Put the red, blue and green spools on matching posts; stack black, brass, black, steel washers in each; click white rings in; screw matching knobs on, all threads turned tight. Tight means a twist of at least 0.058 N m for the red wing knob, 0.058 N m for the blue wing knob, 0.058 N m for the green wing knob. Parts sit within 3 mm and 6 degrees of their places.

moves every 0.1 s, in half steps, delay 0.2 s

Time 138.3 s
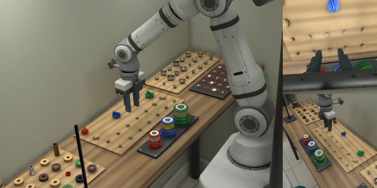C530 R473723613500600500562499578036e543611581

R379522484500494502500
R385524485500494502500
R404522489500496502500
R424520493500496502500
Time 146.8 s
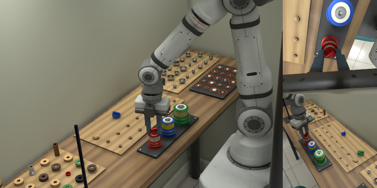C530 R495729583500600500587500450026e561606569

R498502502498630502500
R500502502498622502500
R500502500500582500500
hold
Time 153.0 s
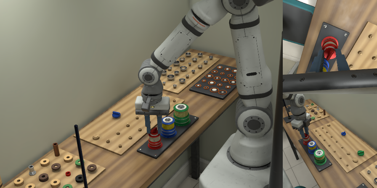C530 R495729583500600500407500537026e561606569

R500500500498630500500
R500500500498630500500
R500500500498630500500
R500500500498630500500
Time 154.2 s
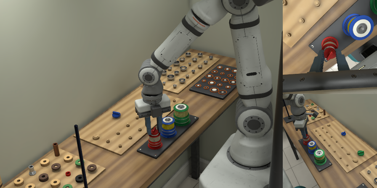C530 R495729583500600500598500519026e561606569

R500500498500630502500
R500500498500630502500
R500500498500630500500
R500500498498630502500
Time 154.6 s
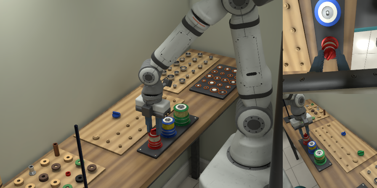C530 R495729583500600500576500436026e561606569

R500500498498612502500
R500500500498566500500
hold
R500500500500504500500
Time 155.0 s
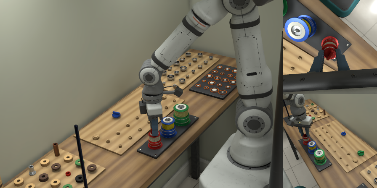C530 R495729583500600500503500400026e561606569

hold
R500500500500500500500
R500500500500500500510
R500500500500500500506
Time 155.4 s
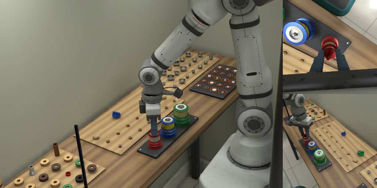C530 R495729583500600500501500400026e561606569

hold
hold
R500500500500496500500
R500500500500460500500
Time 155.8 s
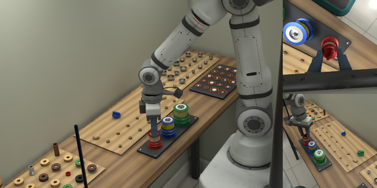C530 R495729583500600500501500400032e561606569

R500500500500412500500
R500500500500380500500
R500500500502370500500
R500500500502370500500
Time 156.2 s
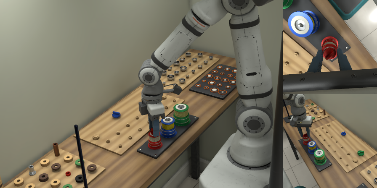C530 R495729583500600500549500413032e561606569

R500498498502370500500
R500500500500370498500
R500500500500370498500
R500500500500370498500
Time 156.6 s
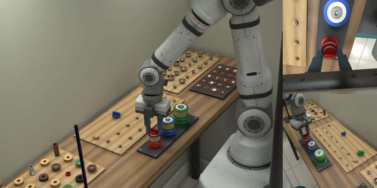C530 R495729583499600500599501484032e561606569

R500498500500370500500
R500498500500370500500
R500500500502370500500
R500500500502370500500
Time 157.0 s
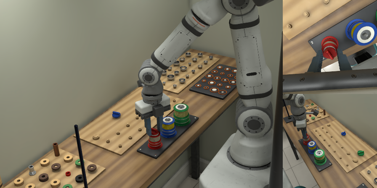C530 R495729583500600500581500558032e561606569

R500500500500370500500
R500500500500370500500
R500500500500370500500
R500500500502370500500
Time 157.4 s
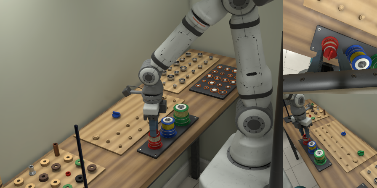C530 R495729583500600500506500600032e561606569

R500500500502370500500
R500500500502370500500
R500500500502370498500
R500500500502370498500
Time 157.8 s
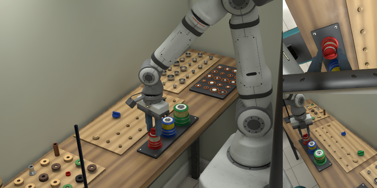C530 R495729583499600500426500567032e561606569

R500500500500370500500
R500498500500370500500
R500498500500370500500
R500500500502370500500
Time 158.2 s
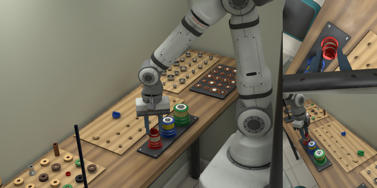C530 R495729583500600500404500473032e561606569

R500500500500374500500
R500500500500410500500
R500500500500458500500
hold
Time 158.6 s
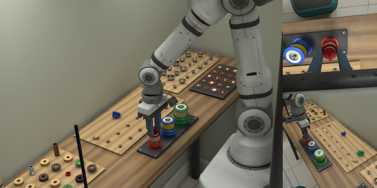C530 R495729583500600500449500414032e561606569

hold
hold
R500500500500500500490
hold
hold
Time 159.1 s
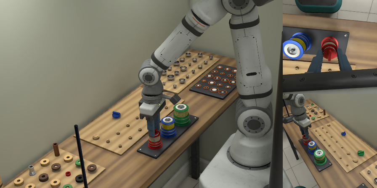C530 R495729583500600500457500410032e561606569

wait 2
R498500500500500500495
R498500500500518500500
R498500500500564500500
R500500500500606500500
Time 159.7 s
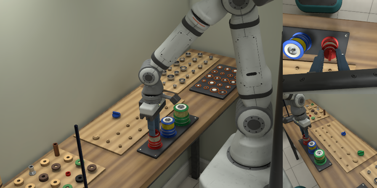C530 R495729583500600500457500410027e561606569

R500500500500628502500
R500500500500632502500
R500500500498630500500
R500500500498630500500
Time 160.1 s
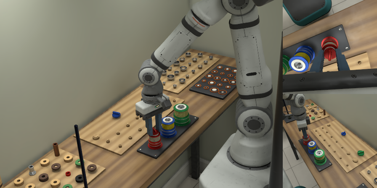C530 R495729583500600500413500450027e561606569

R500500500498630500500
R500500500500630500500
R500500500500630500500
R500500500500630500500
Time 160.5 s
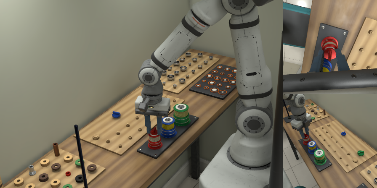C530 R495729583500600500412500547027e561606569

R500500500500630500500
R500500500500630502500
R500500500498630502500
R500500498498630502500
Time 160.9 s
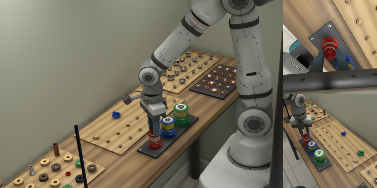C530 R495729583500600500481500598027e561606569

R500500498498630500500
R500500498498630500500
R500500498498630500500
R500500498498630502500
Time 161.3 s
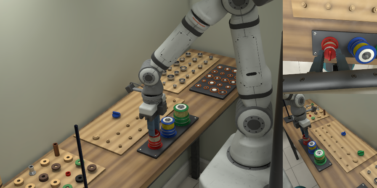C530 R495729583500600500556500583027e561606569

R500500498498630502500
R500500498498630502500
R500500498498630500500
R500500498500630500500
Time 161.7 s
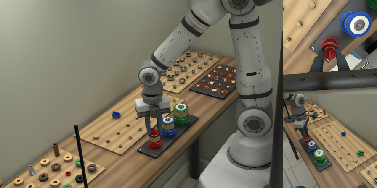C530 R495729583500600500600500497027e561606569

R500500498500630500500
R500500498498630502500
R500500498498630502500
R498500498500612502500
